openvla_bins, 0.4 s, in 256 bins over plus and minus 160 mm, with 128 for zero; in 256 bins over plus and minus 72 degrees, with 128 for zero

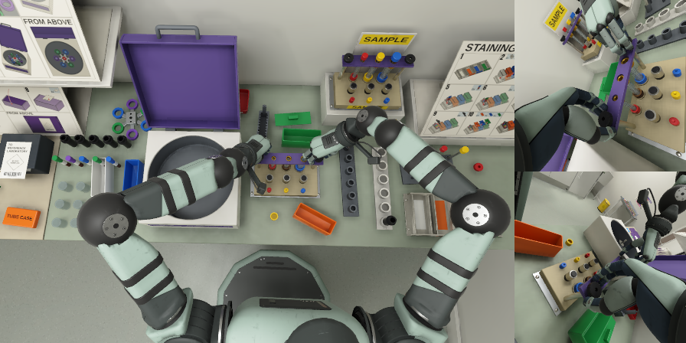R 173 -40 933, -1 25 97, -97 23 -6, 30, tips 13 18 105, 22 60 105, 6 61 105, -8 35 47. L 7 -42 934, -1 26 97, -58 78 -22, 30, tips 11 -17 105, 20 -60 106, 5 -60 105, -8 -36 48. Base. Camera 1036, 0 -25 -97

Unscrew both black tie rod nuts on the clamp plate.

128 128 128 127 149 209 102 128 129 128 127 128 128 128 128 128 128 128 131 128 128 128 127 149 210 102 129 126 128 128 130 128 128 131 128 128 129 131 128 128 128
